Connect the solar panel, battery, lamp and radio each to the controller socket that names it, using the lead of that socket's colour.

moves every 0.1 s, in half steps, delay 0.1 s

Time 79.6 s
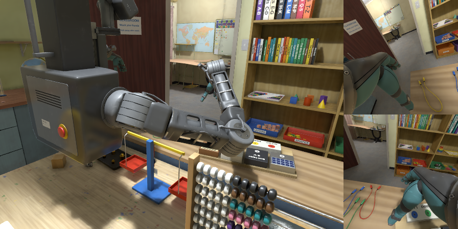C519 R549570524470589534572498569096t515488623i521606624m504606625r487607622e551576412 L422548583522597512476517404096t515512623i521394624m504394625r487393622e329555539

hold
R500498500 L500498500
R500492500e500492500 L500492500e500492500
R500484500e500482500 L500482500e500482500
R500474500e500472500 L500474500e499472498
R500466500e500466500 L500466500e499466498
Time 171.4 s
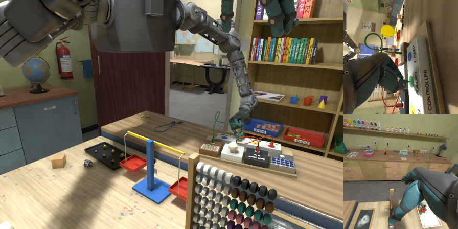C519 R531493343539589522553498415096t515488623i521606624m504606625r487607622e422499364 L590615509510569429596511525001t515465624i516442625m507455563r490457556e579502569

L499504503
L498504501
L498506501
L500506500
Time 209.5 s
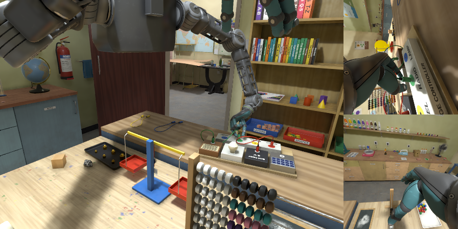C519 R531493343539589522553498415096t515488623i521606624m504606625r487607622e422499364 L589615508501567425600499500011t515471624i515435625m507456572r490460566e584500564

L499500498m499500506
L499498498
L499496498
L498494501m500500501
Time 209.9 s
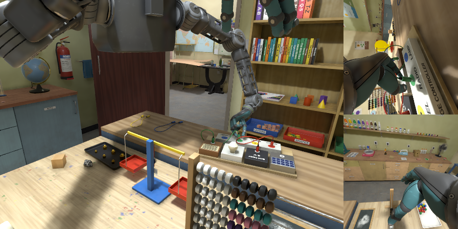C519 R531493343539589522553498415096t515488623i521606624m504606625r487607622e422499364 L589615508501567425600499500011t515471624i515435626m506456578r490460566e584500564

L498492501
L497492504m500501500
L498494505
L499496512m500501498
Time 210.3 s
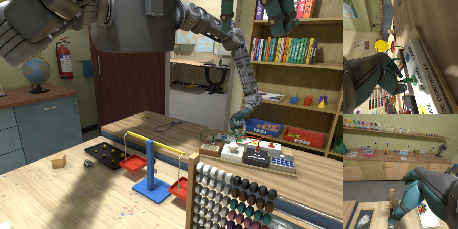C519 R531493343539589522553498415096t515488623i521606624m504606625r487607622e422499364 L589613508501567425600499500010t515471624i515435626m506457578r490460566e584499565

L498496514
L499496516
L499498512m500500499
L502500508
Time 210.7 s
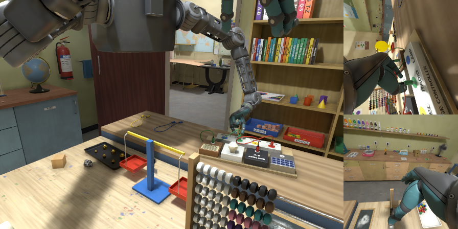C519 R531493343539589522553498415096t515488623i521606624m504606625r487607622e422499364 L589613511501566425600499500010t515471624i515436626m506457576r490460566e583497566

Lm500499499
L501500502
Lm500499499
Lm500500499
hold
L498498496
L499496489
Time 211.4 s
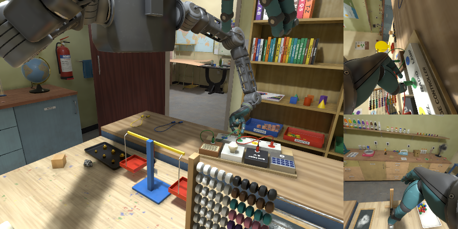C519 R531493343539589522553498415096t515488623i521606624m504606625r487607622e422499364 L589613512501566425600499500010t515471624i515436626m506456575r490460566e583497566

L499496485
L500496482
L500496487
hold
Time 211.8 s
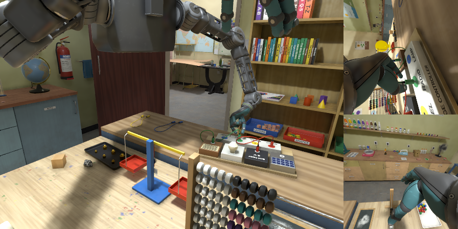C519 R531493343539589522553498415096t515488623i521606624m504606625r487607622e422499364 L589612510501567425600499500010t515471624i515436626m506456575r490460566e583497566

hold
hold
Lt500495500i501506500
hold
Li501506500
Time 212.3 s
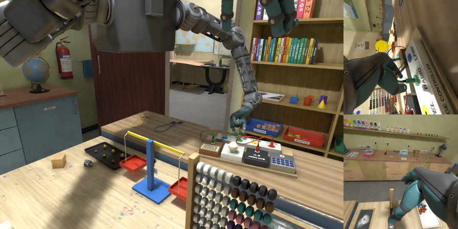C519 R531493343539589522553498415096t515488623i521606624m504606625r487607622e422499364 L589612509501566425600499500009t515471624i515437626m506456575r490460566e583497566

Lt500496500i500506500
Lt500496500i500506500
Lt500496500i501506500
Lt500496500i501505499
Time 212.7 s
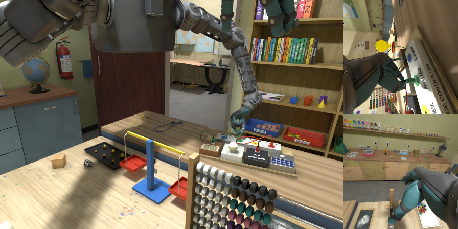C519 R531493343539589522553498415096t515488623i521606624m504606625r487607622e422499364 L589612509501566425600499500000t515465624i516444626m506457575r490460566e583497566

Lt500499500i500503499
Lt500495498i501508497m500500499r500500499
Lt501490497i502512496m500500497r500500497
Lt501487496i502514495
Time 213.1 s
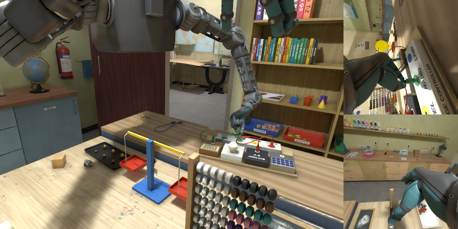C519 R531493343539589522553498415096t515488623i521606624m504606625r487607622e422499364 L589611509501566425600499500000t515464625i516446626m506457574r490460566e583497566

Lm500500497r500500497
Lm500500497r500500497
Lm500500497
Lm500500497r500500497
